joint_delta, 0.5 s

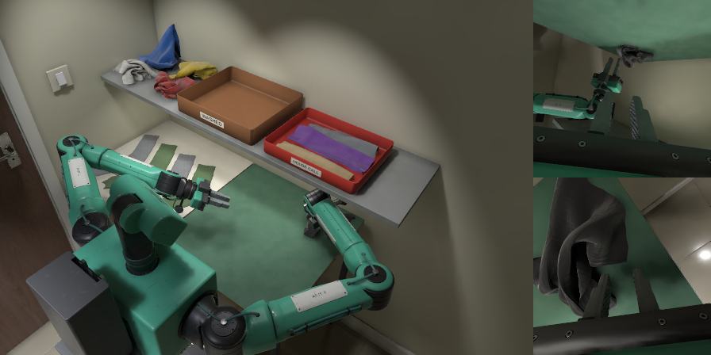R joints 93 36 -96 93 -107 82 -95, 688 -192 831, 30 -12 -95, -43 -90 -3, 29. L joints 102 67 -103 142 -136 29 53, 479 111 956, 56 -72 -41, 79 62 0, 22. Torso joints 484. Base. Camera -263 -590 1960, 61 44 -66, 60 -80 3

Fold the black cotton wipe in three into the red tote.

R499477496458493495469500 B500500500
